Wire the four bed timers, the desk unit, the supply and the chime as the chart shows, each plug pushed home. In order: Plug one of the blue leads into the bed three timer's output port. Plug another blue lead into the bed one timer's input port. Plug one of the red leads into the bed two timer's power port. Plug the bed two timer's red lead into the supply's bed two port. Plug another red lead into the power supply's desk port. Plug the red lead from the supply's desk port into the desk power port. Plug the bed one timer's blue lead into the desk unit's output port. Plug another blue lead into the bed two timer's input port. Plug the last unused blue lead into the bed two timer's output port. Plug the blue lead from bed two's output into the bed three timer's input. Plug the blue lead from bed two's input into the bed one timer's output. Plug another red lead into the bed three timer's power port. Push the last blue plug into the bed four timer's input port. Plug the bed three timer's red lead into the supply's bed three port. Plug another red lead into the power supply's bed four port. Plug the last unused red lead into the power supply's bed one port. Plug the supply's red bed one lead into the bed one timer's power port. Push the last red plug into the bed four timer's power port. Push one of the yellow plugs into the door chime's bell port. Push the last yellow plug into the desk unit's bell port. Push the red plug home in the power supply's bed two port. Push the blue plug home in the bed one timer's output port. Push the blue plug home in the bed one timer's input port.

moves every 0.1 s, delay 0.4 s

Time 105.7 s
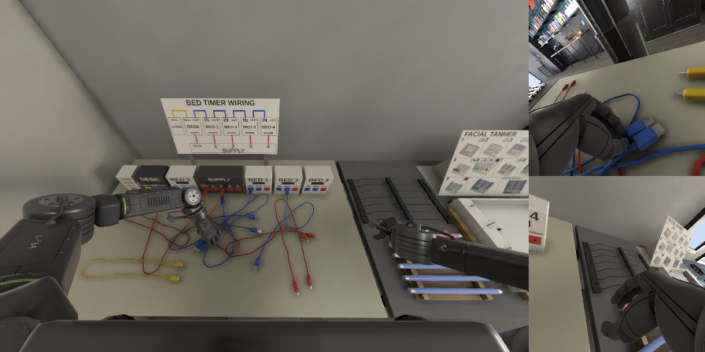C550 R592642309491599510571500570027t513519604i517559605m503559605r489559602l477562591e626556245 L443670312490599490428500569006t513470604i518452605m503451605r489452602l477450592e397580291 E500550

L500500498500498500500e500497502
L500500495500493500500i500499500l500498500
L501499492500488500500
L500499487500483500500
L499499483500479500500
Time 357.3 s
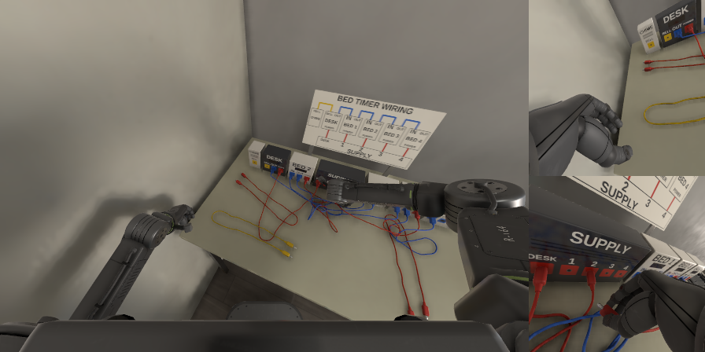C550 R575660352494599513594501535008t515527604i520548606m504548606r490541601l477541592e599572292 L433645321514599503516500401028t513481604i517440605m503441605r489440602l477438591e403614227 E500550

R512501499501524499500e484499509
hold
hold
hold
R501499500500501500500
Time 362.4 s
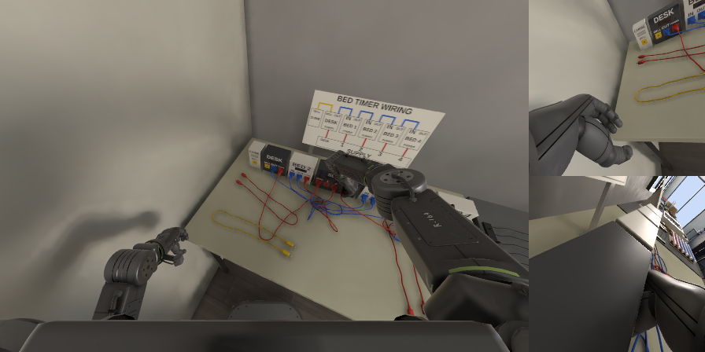C550 R588663367494599512592510462007t511528604i518548607m500548606r490542602l477541592e572580306 L433645302514599503516501401028t513481604i517440605m503441605r489440602l477438591e425616205 E500550

R499500498500500499500m499501500l500501500
Rt500498500i500501500m499501500r500502500l500502500
R499498498t500498499i500502499m500502499r500503500l500503500
R499495498500500499500t500497499i500503499m500504499r500505500l500505500
R499490498t501492500i500512499m501509499r500513501l500514500
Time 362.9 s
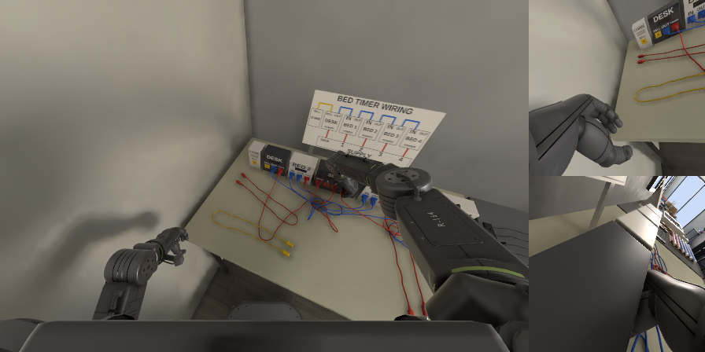C550 R588663365494599512592510462010t511526604i518549607m500549607r490543601l477541592e573578305 L432645301514599502516500401028t513481604i517440605m503441605r489440602l477438591e425616204 E500550

R500486497501499499500t501494500i500511498m502508499r500510501l499515500
R500482496501496499500t501497501i500506499r500511501l500510500e518480500
R502477492501486499500m501501499l500507500
R503475487500474499500i500498501m502500500l500504500
R506480480500459499500t501501500i500498500
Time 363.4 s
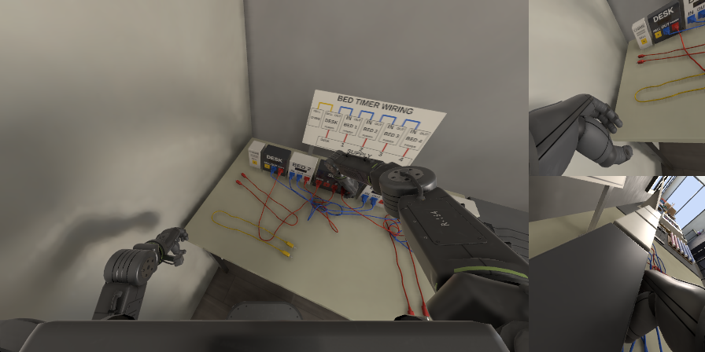C550 R587662365496599512592508462023t511521604i518557606m500556606r490551602l477550592e575577304 L432644301514599502516500401028t513481604i517440605m503441605r489440602l477438591e425616203 E500550

R507487474500448499500
R506494470500441500500
R504498468499439500500e556489454
R504499468500439500500e552494450
R505500468500441500500e548500445
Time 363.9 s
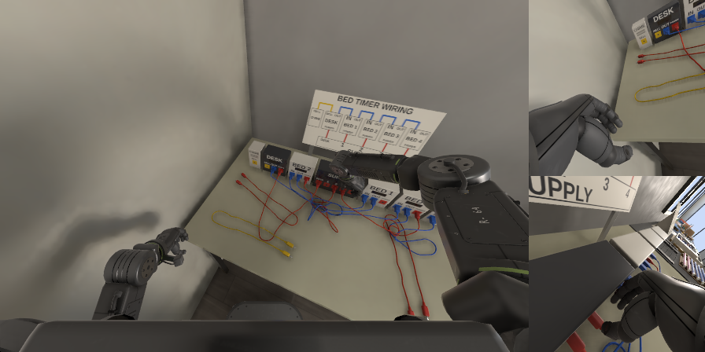C550 R589654361494599512599507491027t512519605i518559605m503559605r490559602l477560592e588567302 L432645301514599502516500401028t513481604i517440605m503441605r489440602l477438591e425616203 E500550

R506499468501442500500
R506499468501444500500
R506499468501445500500e528495453
R506499469501447500500e522495459
R506499469501449501500e518493463
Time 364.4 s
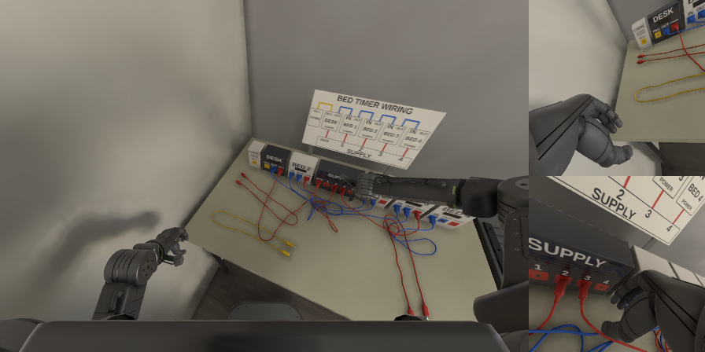C550 R591653350488599504575506566026t513520604i518558605m503559605r490559602l477560592e609561285 L432644301514599502516500401028t513481604i517440605m503441605r489440602l477438591e425616204 E500550

R506499470501452501500e513491472
R505499475501461501500e508489483
R504498482502470501500e503487496
R504499487501478501500e500486503
R503499490501482500500e499490505
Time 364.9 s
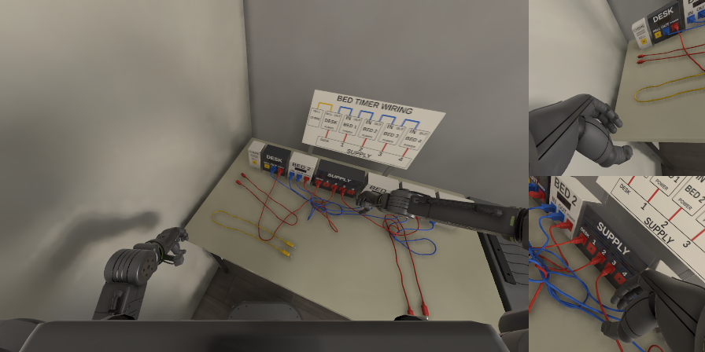C550 R593653337489599495512506599026t513520604i518558605m503559605r490559602l477560592e620559267 L432644301514599502516500401028t513481604i517440605m503441605r489440602l477438591e425616204 E500550

R503499490501484500500e502499494
R504500486501480499500
R504499479501472500500
R505498473501465501500
R505497470501462502500
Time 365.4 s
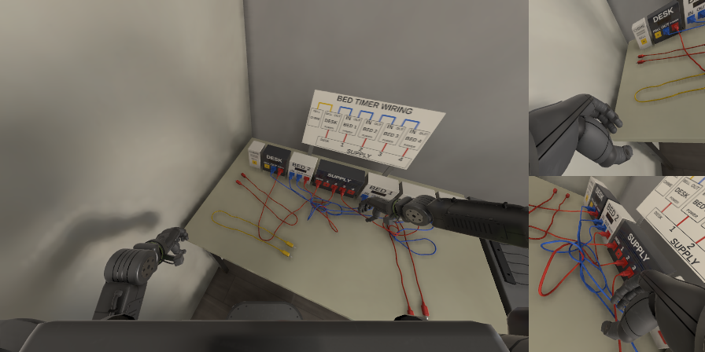C550 R594653330490599492474505596026t513520604i518558605m503559605r490559602l477560592e622555264 L432645301514599502516500401028t513481604i517440605m503441605r489440602l477438591e425616204 E500550

R505497470501462502500
R505498470501463502500
R505498470501465502500
R505499469501467501500
R505499469500469501500
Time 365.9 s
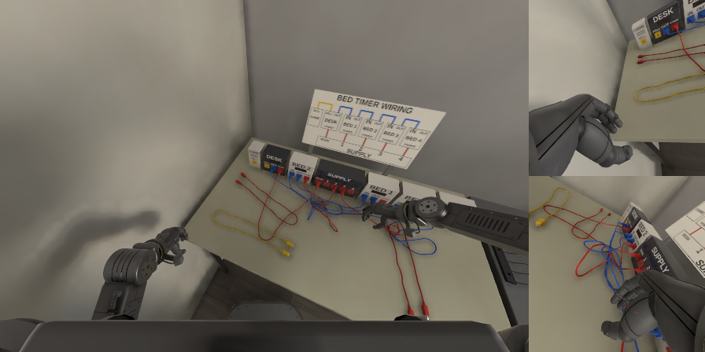C550 R597653322494599489439505579026t513520604i518558605m503559605r490559602l477560592e623559256 L432644301514599502516500401028t513481604i517440605m503441605r489440602l477438591e424616204 E500550

R506499469500470501500
R506499469499472501500
R506499469499474501500
R506499469500476501500
R506500469500478500500
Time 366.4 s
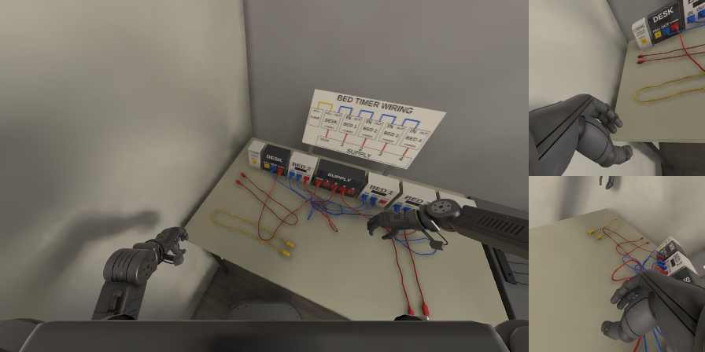C550 R599653310497599488410503544026t513520604i518558605m503559605r490559602l477560592e624559253 L432644301514599502516500401028t513481604i517440605m503441605r489440602l477438591e424616204 E500550

R505500469500479500500
R505499469499481500500
R505499469499483501500
R506499469499485501500
R505501470499487501500
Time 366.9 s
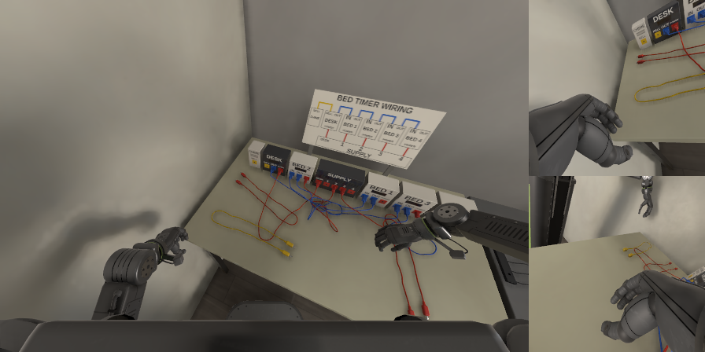C550 R602653298500599488401502511026t513520604i518558605m503559605r490559602l477560592e625559250 L432644301514599502516500401028t513481604i517440605m503441605r489440602l477438591e424616204 E500550

R506504471499489500500
R504507476499491500500
R503510481499494500500 L499500500
R502509488
R500506493
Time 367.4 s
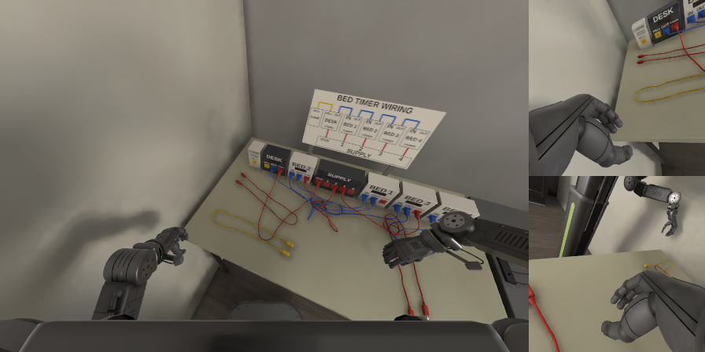C550 R604653286502599487401501489026t513520604i518558605m503559605r490559602l477560592e625557246 L432644301514599502516500401028t513481604i517440605m503441605r489440602l477438591e424616204 E500550

R500502497500499500500
hold
hold
hold
B501500499
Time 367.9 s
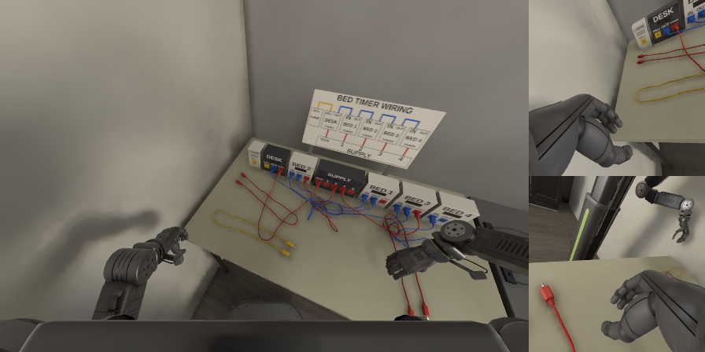C550 R605656280503599486402500483026t513520604i518558605m503559605r490559602l477560592e625558245 L432644301514599502516500401028t513481604i517440605m503441605r489440602l477438591e424616204 E500550

B505502490
B511506475
B519509458
B526511444
B531513435
B533514430
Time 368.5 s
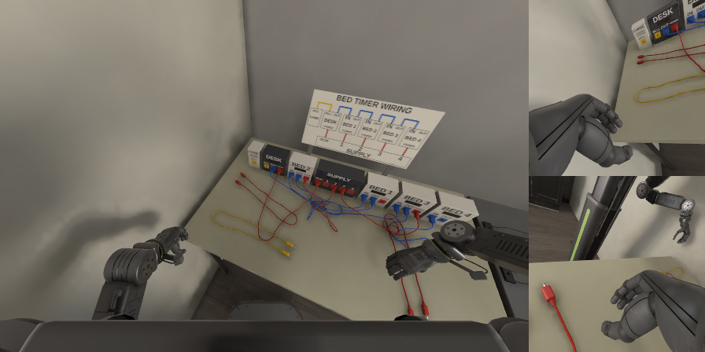C550 R605656280503599487402500482026t513520604i518558605m503559605r490559602l477560592e625558246 L432644302514599503516500401028t513481604i517440605m503441605r489440602l477438591e424617205 E500550

B533514431
B530513435
B525511445
B519508458
B512505474
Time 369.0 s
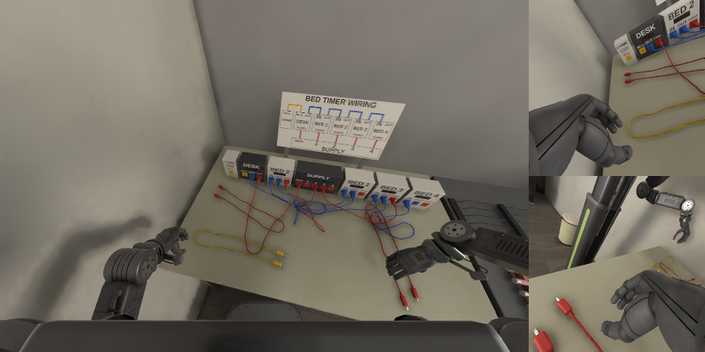C550 R605656280503599487402500482026t513520604i518558605m503559605r490559602l477560592e626558245 L432644301514599502516500401028t513481604i517440605m503441605r489440602l477438591e425616204 E500550

hold
hold
hold
hold
hold
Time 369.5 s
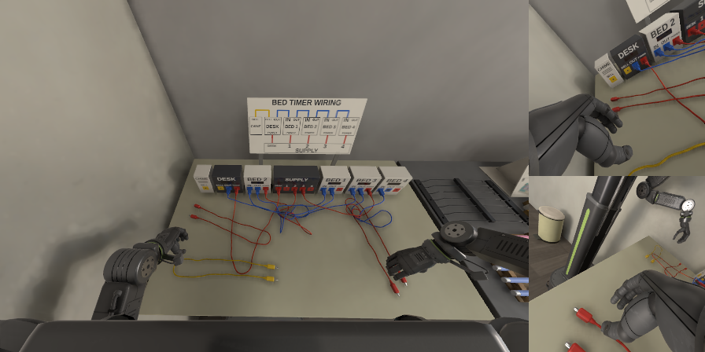C550 R606656279503599486402500482026t513520604i518558605m503559605r490559602l477560592e626558244 L432644301514599502516500401028t513481604i517440605m503441605r489440602l477438591e425616203 E500550

R499503497
R500507493
R501514489
R501520488
R501523489
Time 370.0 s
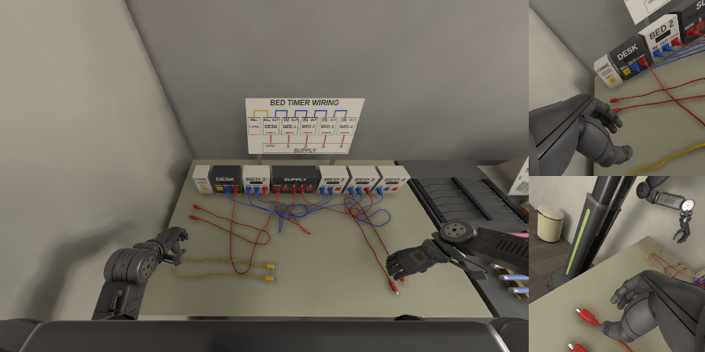C550 R605656280503599487402500482026t513520604i518558605m503559605r490559602l477560592e625558245 L432644302514599502516500401028t513481604i517440605m503441605r489440602l477438591e424617205 E500550

R501524489
R501523491
R500522493500499500500
R500518496
R499513498
